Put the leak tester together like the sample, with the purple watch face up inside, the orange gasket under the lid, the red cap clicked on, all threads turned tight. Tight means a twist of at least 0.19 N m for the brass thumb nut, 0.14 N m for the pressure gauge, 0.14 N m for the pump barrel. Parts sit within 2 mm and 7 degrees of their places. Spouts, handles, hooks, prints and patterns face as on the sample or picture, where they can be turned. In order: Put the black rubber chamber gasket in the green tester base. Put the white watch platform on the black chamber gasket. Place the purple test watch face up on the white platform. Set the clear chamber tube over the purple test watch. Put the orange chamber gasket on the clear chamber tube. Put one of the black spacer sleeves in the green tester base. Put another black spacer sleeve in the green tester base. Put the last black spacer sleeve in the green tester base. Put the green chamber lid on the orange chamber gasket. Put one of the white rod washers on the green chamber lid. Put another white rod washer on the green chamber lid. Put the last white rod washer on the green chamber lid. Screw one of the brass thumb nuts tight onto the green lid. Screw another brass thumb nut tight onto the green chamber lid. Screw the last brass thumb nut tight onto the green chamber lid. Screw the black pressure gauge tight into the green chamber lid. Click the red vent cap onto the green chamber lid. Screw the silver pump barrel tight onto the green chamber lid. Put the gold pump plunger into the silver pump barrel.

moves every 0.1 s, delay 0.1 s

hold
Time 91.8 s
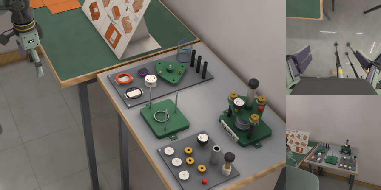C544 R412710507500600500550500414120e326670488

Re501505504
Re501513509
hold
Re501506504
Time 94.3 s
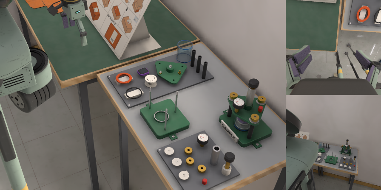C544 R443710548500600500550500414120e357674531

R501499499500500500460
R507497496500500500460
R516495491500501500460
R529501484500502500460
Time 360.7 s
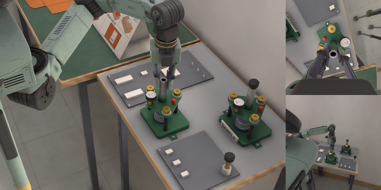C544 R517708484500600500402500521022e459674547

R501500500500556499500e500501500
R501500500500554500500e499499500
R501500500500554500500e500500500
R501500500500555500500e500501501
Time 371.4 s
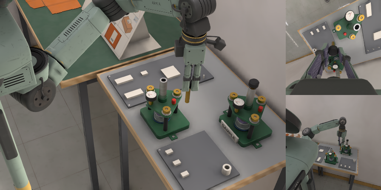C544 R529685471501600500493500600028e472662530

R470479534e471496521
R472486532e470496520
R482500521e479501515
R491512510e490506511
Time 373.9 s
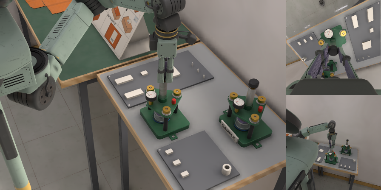C544 R517699484500600501493499600028e460670545

hold
R501503501
R501501501500500500510
hold
hold
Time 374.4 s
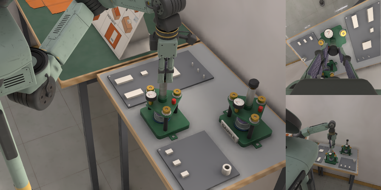C544 R518699484500600501493499600038e460670545

hold
R500498500500500500522
R500490500
R500479500e499488494
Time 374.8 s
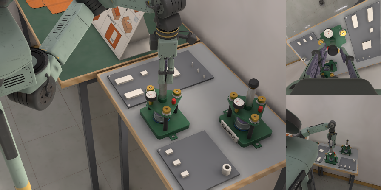C544 R518697484500600501493499600048e460670544

R500469499e499483491
R500465499e501483490
R500469500e501485491
R500478500
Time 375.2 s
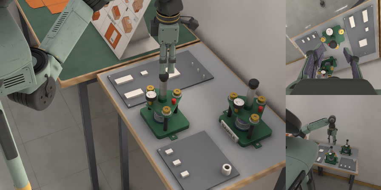C544 R518682484500600501493499600060e460662540

R500488500
hold
hold
hold
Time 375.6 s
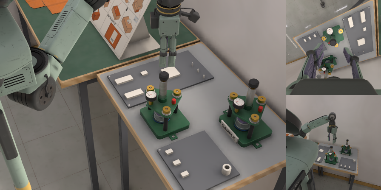C544 R518680484500600501493499600060e460661539

hold
hold
hold
hold
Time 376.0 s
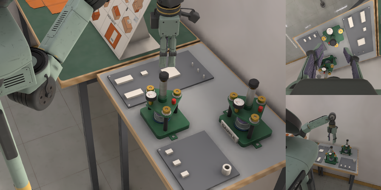C544 R518681484500600501493499600060e460661539

hold
hold
hold
hold
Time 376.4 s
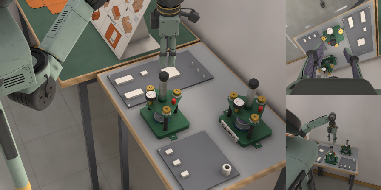C544 R518681484500600501493499600060e460661539

done
